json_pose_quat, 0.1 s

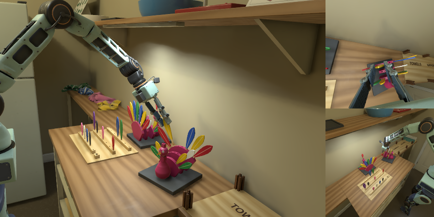R 686 43 1066, 47 -32 -82, 26 -84 48, 30. Base. Camera 138 -910 1436, 47 84 -27, 87 -48 3
{"arm": {"position": [0.686, 0.043, 1.066], "rotation": [0.214, 0.936, 0.185, 0.207], "gripper": 0.030}, "base": [0.000, 0.000, 0.000]}

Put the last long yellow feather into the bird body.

{"arm": {"position": [0.687, 0.041, 1.062], "gripper": 0.000}}
